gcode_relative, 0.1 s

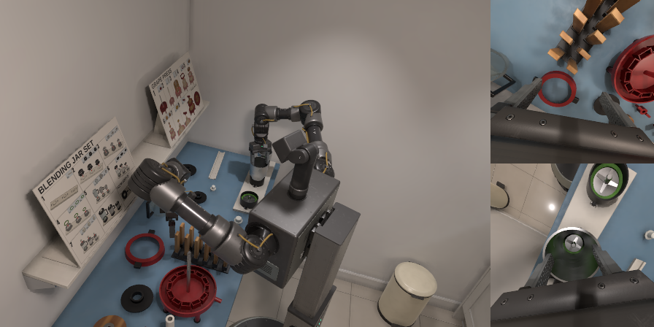R 458 -492 151, -15 9 -98, 51 86 0, 73. L 479 161 202, 0 0 -100, -71 71 0, 110. Base. Camera -281 976 1364, 39 -70 -60, -83 -55 10

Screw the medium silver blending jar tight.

T1 G91 G1 X0.0 Y0.0 Z0.0 A0.0 B0.0 C-0.5 S109.6
